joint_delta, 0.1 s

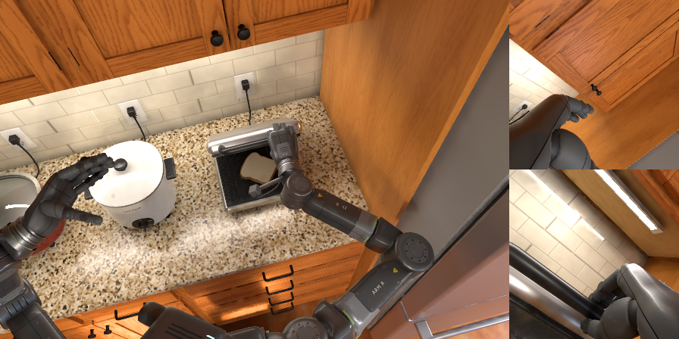R joints 65 65 -59 118 9 -53 70, 582 -299 300, 75 -6 -66, 66 1 75, 6, tips 15 30 125, 21 51 125, 4 52 124, -12 55 121, -27 56 109. L joints 82 36 -14 119 87 -62 109, 322 73 642, -18 -98 8, -98 18 -11, 96, tips 15 12 123, 21 -106 124, 4 -106 125, -13 -107 122, -28 -104 102. Torso joints 381. Camera -79 -167 1232, 52 -5 -85, -23 -97 -9

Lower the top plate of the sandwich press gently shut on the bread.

R439563484588439480574494t499513496i500496498m500501500r499500500l501499500 L503500500499500499502500 T499
